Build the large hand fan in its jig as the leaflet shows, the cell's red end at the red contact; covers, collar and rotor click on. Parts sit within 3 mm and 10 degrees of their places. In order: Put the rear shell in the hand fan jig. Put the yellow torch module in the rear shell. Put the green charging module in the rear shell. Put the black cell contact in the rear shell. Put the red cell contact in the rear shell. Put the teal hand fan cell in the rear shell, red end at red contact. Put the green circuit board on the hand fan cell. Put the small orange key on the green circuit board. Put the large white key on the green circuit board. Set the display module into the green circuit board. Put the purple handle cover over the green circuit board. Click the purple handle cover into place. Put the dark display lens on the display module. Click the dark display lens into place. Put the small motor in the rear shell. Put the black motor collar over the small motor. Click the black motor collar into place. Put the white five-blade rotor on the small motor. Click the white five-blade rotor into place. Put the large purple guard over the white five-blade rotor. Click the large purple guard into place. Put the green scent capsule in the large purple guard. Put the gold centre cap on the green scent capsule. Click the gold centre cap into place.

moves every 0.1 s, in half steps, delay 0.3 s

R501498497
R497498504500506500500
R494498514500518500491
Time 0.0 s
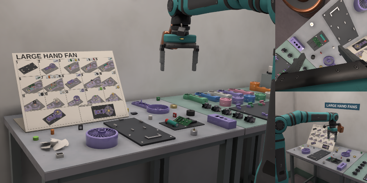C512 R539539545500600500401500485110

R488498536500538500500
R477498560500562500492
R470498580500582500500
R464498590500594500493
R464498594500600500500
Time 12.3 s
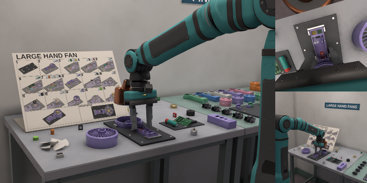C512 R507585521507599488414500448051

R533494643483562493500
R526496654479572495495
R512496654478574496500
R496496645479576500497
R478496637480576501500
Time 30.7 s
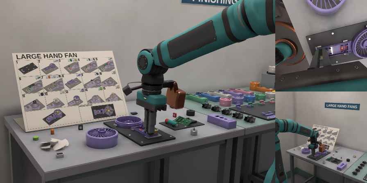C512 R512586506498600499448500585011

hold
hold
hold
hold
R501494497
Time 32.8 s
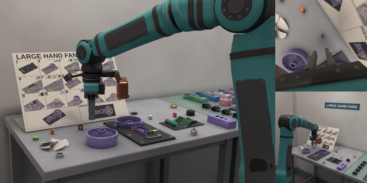C512 R457582527501600500494500600028

hold
R502500499501500502500
hold
R502498499
hold
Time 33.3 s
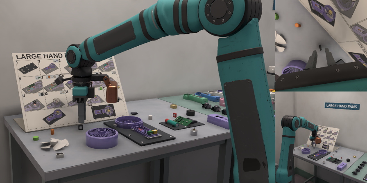C512 R453585528500600500498500600028

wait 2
R499502498500494500492
R498506496500488500487
R497512495500486500500
R498514496500490500500
R499512498
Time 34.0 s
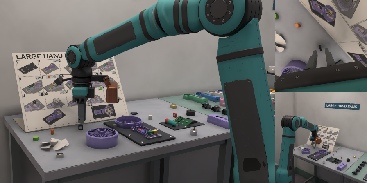C512 R452586528500600500496500600016

R502510499
hold
R504502498
hold
R502498499500500500485
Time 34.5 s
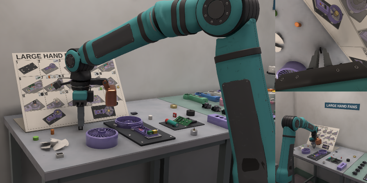C512 R452589528500600500491500600015

hold
hold
hold
hold
hold
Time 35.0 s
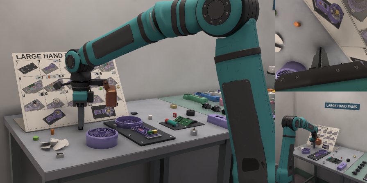C512 R452589528500600500491500600005

R509480495501498502500
R521462493501496502500
R554438482500488500500
R586428474500482500500
R620440465500474500500
R641462459500470500500
R654484456499468498500
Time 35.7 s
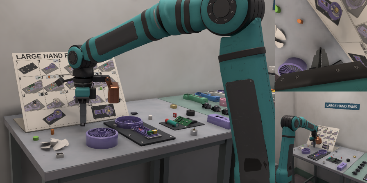C512 R455584527500600500488500599005

R657494455501468497500
R659498454501468497500
R655500455502468499500
R638506460502472499500
R612514467501476497500
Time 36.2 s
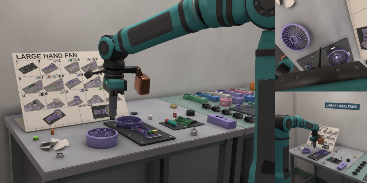C512 R487577518500600500465500594005

R573526479499484498500
R539534488
R516528496
R505518497
R502506499
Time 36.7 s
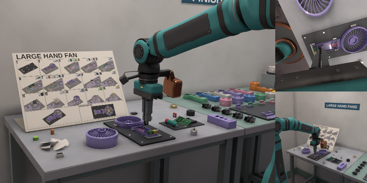C512 R511579511500600500449500586005

R501502497
hold
hold
hold
hold
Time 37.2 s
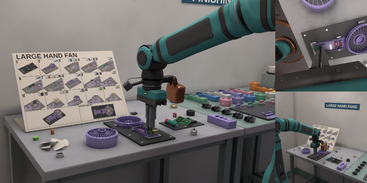C512 R513583511500600500448500585005

hold
R502500499
hold
R502502499
R501504497
R501506497
R501506497
R502504499
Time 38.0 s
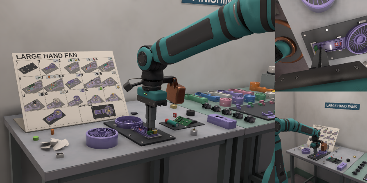C512 R513584511500600500448500585005

hold
hold
hold
R499498498502498499510
R499498498502498499506
R502496499500500500500
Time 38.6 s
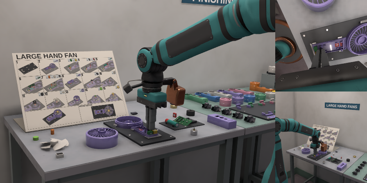C512 R513585511500600500448500585005

R504484503500502500500
R508470511500508500504
R517468536500522500500
R531476567500538500508
R548488606500556500500
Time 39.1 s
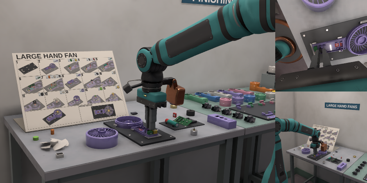C512 R513585511500600500448500585011

R559496632500570500504
R565498647500578500500
R568498652500582500505
R568498652502584499500
R568498652502584499500
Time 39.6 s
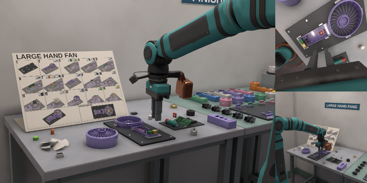C512 R520580527500600500475500597023

R568500648502580499500
R562504637502574499500
R550514607502558499500
R535524574502542499500
R519524540
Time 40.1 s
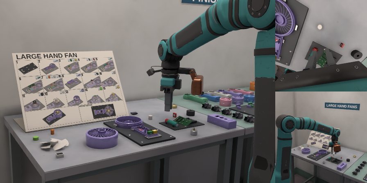C512 R534580560500600499536501593028

R507516517
R502506504
hold
hold
hold
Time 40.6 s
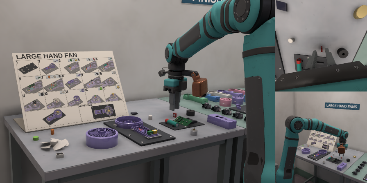C512 R541585576500600500562500579028

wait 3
R502504499500516500492
R502510499500528500487
R502516499500530500500
R502518499501522502500
R502516499501512502500
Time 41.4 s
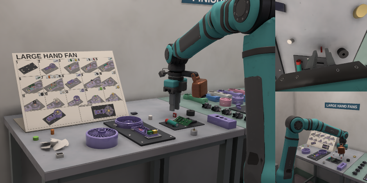C512 R541586576500600500565500576016

R502514499500506500500
hold
R499504498
hold
R499500498500500500485
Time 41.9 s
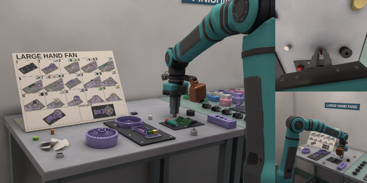C512 R542589576500600500574500567015

R502498499
hold
hold
hold
hold
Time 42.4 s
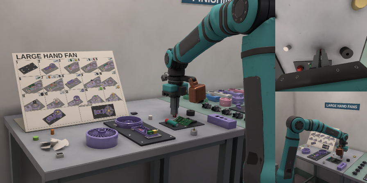C512 R541590576500600500574500567005

R495480491500494500500
R487462480500486500500
R467442454501466502500
R445434427500444500500
R423448398500422500500
R409470381500408500500
R402488371500400500500
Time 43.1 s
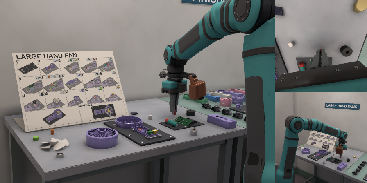C512 R539585573500600500569500573005

R401496369498398501500
R401498369498396501500
R403498373498400501500
R416502389498412501500
R434508411499430503500
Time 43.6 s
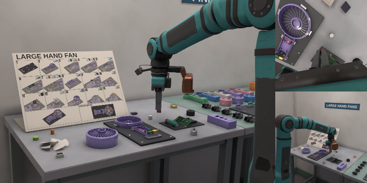C512 R520579549501600501509499600005

R458520443499456503500
R479528470501478502500
R493526488500492500500
R498516496
R501508497
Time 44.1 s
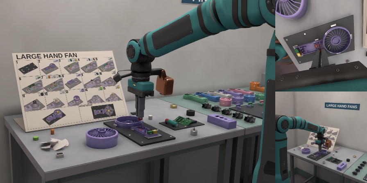C512 R503581526500600500449500586005

hold
hold
hold
hold
hold
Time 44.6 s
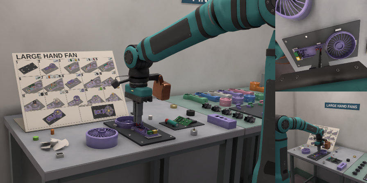C512 R502584526500600500447500585005

hold
R502498499
R502500499
R502502499
R502504499
R501506497
R501506497
hold
R502500499
hold
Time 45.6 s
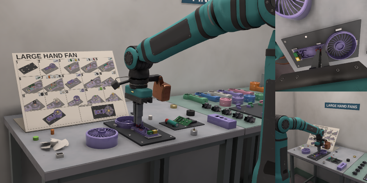C512 R502585526500600500448500585005

hold
R502502499
R502506499
hold
R502502499500500500510
R502500499500500500506
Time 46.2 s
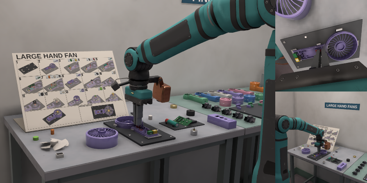C512 R502586526500600500448500585005

hold
R501498497
R501494497
R504480498
R505464502501494502505
R517458507501478502500
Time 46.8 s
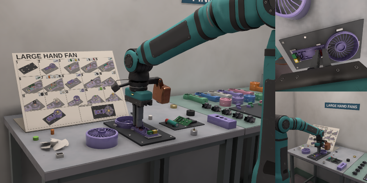C512 R502587526500600500448500585011

R531464515500460500507
R553478526500434500500
R567490537500412500508
R576496541500398500500
R580498543500394500508
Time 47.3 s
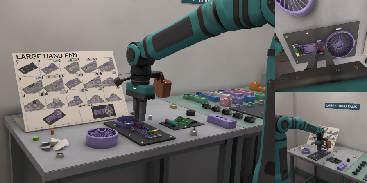C512 R505582527500600500439500579023

R580498543500392500500
R580498543502392499500
R577498543502394499500
R574500540502402499500
R559510530500422500500
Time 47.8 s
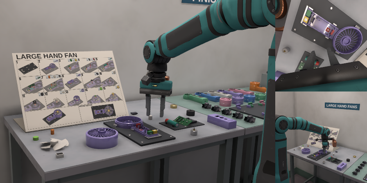C512 R520581536500600500402500519039

R541518521500446500500
R522520511500470500500
R509514504
hold
R501502497
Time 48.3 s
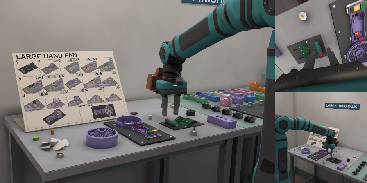C512 R534583544500600500412499452039

hold
hold
hold
hold
hold
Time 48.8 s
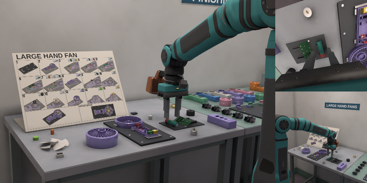C512 R535585545500600500414500449039

R502504499500498500493
R502512499500496500488
R502520499
R502522499
R502520499502498499500
R502514499
R502508499
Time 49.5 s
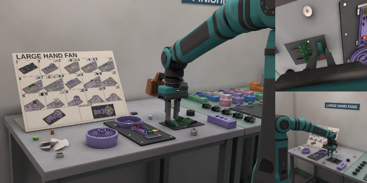C512 R535587545500600500415500448027

R502504499
hold
hold
R499498498501500502482
hold
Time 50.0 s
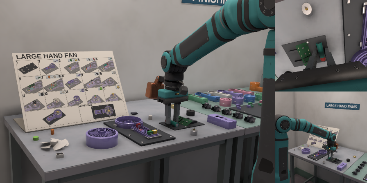C512 R535590545500600500415500447027

hold
R501498497
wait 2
R501480497
R497462495
R481440481
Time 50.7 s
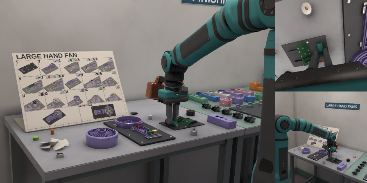C512 R535590545500600501415500447016

R461434462
R430448433
R408470409
R394490396
R395498397
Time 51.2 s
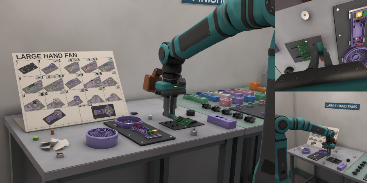C512 R531581541500600501415500447016

R415510416
R441518441
R469520467
R487514484
R497506495
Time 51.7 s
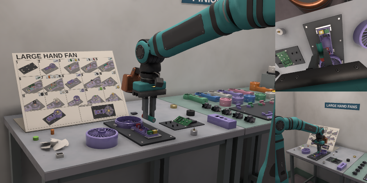C512 R510580520500600501415501447016

R501502497
hold
hold
hold
hold
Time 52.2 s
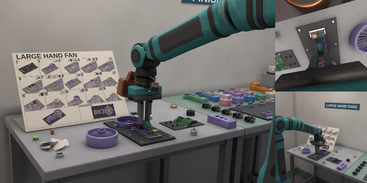C512 R508583518500600501415500447016

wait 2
R501500497
R501502497
R501504497
R502506499
R502508499
R502510499
R502510499
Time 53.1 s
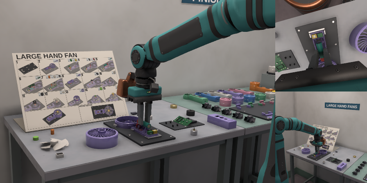C512 R508583518500600501415500447016

R502510499
R502508499
R501508497
R501508497
R501506497
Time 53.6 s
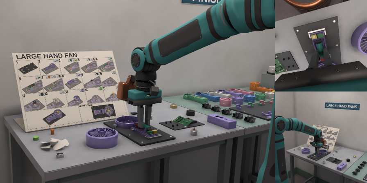C512 R508586518500600500415500447016

hold
hold
hold
R502498499500500500510
R502498499500500500507
R502494499
